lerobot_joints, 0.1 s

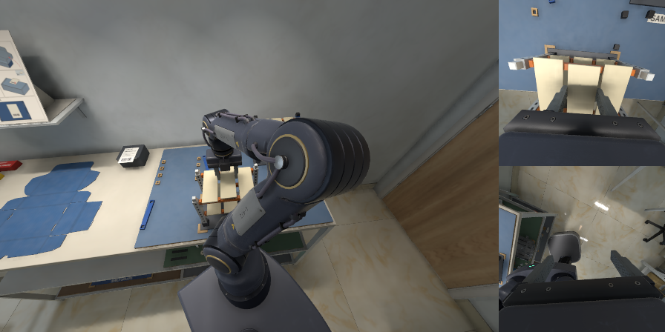R joints 11 4 18 82 -21 97 4, 390 -297 396, 0 0 -100, 0 -100 0, 110. L joints -60 38 -139 122 22 69 -26, 184 414 239, 0 -1 -100, 87 -50 0, 53. Torso joints 575. Base. Head 53 49. Camera 19 62 726, 40 53 -75, 80 -61 0
{"right_j1.pos": 11.1, "right_j2.pos": 3.5, "right_j3.pos": 17.9, "right_j4.pos": 81.6, "right_j5.pos": -21.1, "right_j6.pos": 97.1, "right_j7.pos": 4.5, "right_grip.pos": 100, "left_j1.pos": -59.7, "left_j2.pos": 37.6, "left_j3.pos": -139.1, "left_j4.pos": 122.1, "left_j5.pos": 22.3, "left_j6.pos": 68.6, "left_j7.pos": -26.2, "left_grip.pos": 48, "t1.pos": 574.6, "forward.pos": 0.0, "left.pos": 0.0, "turn_left.pos": 0.0, "pan.pos": 52.7, "tilt.pos": 48.7}

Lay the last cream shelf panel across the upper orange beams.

{"right_j1.pos": 11.1, "right_j2.pos": 3.5, "right_j3.pos": 17.9, "right_j4.pos": 81.6, "right_j5.pos": -21.1, "right_j6.pos": 97.1, "right_j7.pos": 4.5, "right_grip.pos": 100, "left_j1.pos": -59.6, "left_j2.pos": 37.6, "left_j3.pos": -138.9, "left_j4.pos": 122.3, "left_j5.pos": 22.4, "left_j6.pos": 68.1, "left_j7.pos": -26.3, "left_grip.pos": 39, "t1.pos": 574.7, "forward.pos": -0.3, "left.pos": 0.0, "turn_left.pos": 0.0, "pan.pos": 52.6, "tilt.pos": 48.7}
